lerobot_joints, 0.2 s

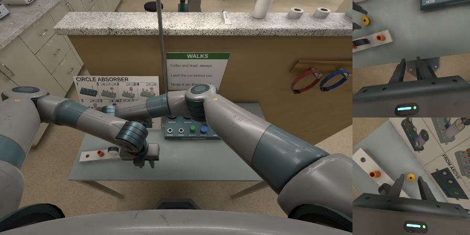R joints 67 -17 -105 72 -121 67 -127, 494 292 46, 18 18 -97, 71 -71 0, 48. L joints 67 33 -105 141 -123 88 -70, 327 128 110, 0 0 -100, 0 -100 0, 39. Torso joints 835. Base. Head 0 55. Camera 128 3 749, 57 0 -82, 0 -100 0
{"right_j1.pos": 67.0, "right_j2.pos": -17.1, "right_j3.pos": -104.7, "right_j4.pos": 71.8, "right_j5.pos": -121.3, "right_j6.pos": 66.9, "right_j7.pos": -127.0, "right_grip.pos": 37, "left_j1.pos": 67.4, "left_j2.pos": 33.5, "left_j3.pos": -105.0, "left_j4.pos": 140.6, "left_j5.pos": -123.2, "left_j6.pos": 88.5, "left_j7.pos": -69.7, "left_grip.pos": 31, "t1.pos": 835.4, "forward.pos": 0.0, "left.pos": 0.0, "turn_left.pos": 0.0, "pan.pos": 0.1, "tilt.pos": 55.0}

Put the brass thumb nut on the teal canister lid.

{"right_j1.pos": 65.2, "right_j2.pos": -17.2, "right_j3.pos": -104.9, "right_j4.pos": 70.1, "right_j5.pos": -122.5, "right_j6.pos": 66.2, "right_j7.pos": -128.0, "right_grip.pos": 32, "left_j1.pos": 67.5, "left_j2.pos": 33.5, "left_j3.pos": -105.0, "left_j4.pos": 140.6, "left_j5.pos": -123.2, "left_j6.pos": 88.5, "left_j7.pos": -69.7, "left_grip.pos": 31, "t1.pos": 835.2, "forward.pos": 0.0, "left.pos": -0.1, "turn_left.pos": 0.0, "pan.pos": 0.1, "tilt.pos": 55.0}
